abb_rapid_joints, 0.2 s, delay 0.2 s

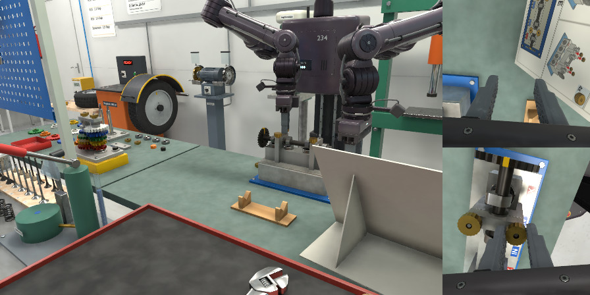R joints 117 13 -111 122 -64 14 90, 333 -4 1046, 0 1 -100, -95 -30 0, 23. L joints 110 46 -118 91 -76 13 43, 522 279 1039, 0 0 -100, 100 -1 0, 42. Torso joints 815. Base. Camera 1321 495 1360, -74 -59 -32, -61 79 -5
T_ROB_R: MoveAbsJ [116.7,13.2,-110.8,121.8,-63.9,14.5,89.7], vmax, fine, tool0;
T_ROB_R: g_MoveTo 22.8;
T_ROB_L: MoveAbsJ [110.4,45.8,-118.5,91.4,-76.3,13.4,43.5], vmax, fine, tool0;
T_ROB_L: g_MoveTo 41.6;
Set_torso [815.1];
Set_base [0.0,0.0,0.0];

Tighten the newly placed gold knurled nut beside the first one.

T_ROB_R: MoveAbsJ [111.9,14.8,-106.9,121.2,-69.4,12.0,141.3], vmax, fine, tool0;
T_ROB_R: g_MoveTo 0.0;
T_ROB_L: MoveAbsJ [110.3,45.6,-118.5,91.3,-76.2,13.4,43.5], vmax, fine, tool0;
Set_torso [816.1];
Set_base [0.1,0.1,0.0];
